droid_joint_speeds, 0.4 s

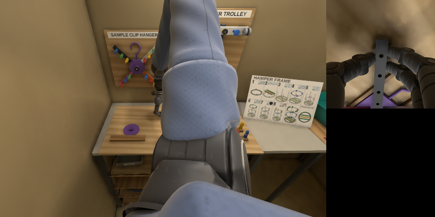R joints -23 129 -47 108 -14 15 -134, 376 -862 866, -3 -5 -100, -42 -91 6, 14, tips 0 -18 176, 15 18 178, -15 18 178. Torso joints 721. Base. Head -70 37. Camera 97 -106 1550, 27 -74 -62, -94 -34 1

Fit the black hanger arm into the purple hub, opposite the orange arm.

[-0.01, -0.02, 0.01, -0.01, 0.00, -0.01, 0.00, 1.00, 0.000, 0.000, 0.000, 0.000, 0.000, 0.000, 0.000, 0.000, 0.000, 0.000, 0.000, 0.000, 0.000, 0.00, 0.00]
